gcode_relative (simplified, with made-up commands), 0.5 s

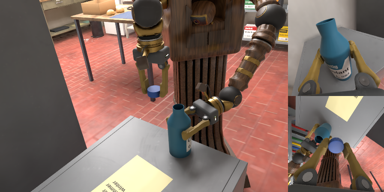R 525 -290 230, 0 0 -100, -59 -81 0, 39. L 543 -230 98, 37 -92 -13, -93 -37 0, 67. Camera 1076 -342 536, -86 3 -51, 10 99 -11

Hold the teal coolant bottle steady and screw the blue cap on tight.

T1 G91 G1 X9.3 Y36.0 Z-27.6 A0.0 B0.1 C7.2 S29.4
T2 G91 G1 X0.0 Y0.0 Z0.0 A0.0 B0.0 C0.0 S60.7
